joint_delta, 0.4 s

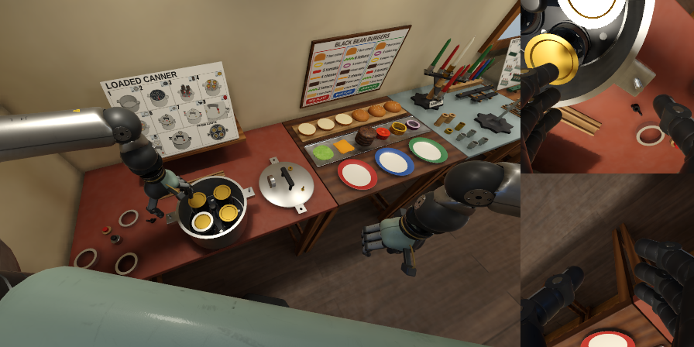R joints 107 65 -126 135 -70 -10 70, 354 -296 1009, 1 1 -100, 6 100 1, 45, tips 0 -30 145, 23 32 147, 0 32 147, -23 33 147. L joints 96 69 -112 123 -75 -7 114, 400 345 1005, 0 0 -100, -88 47 0, 84, tips 0 52 145, 23 -50 147, 0 -50 147, -23 -50 147. Torso joints 872. Base. Camera 128 12 1590, 59 10 -80, 16 -99 0

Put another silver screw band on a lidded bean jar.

R500500500500500500500501t500500500i500500500m500500499r500501500 L489507516493493502662501t500500501i500500500m500500500r500501500 B500500500
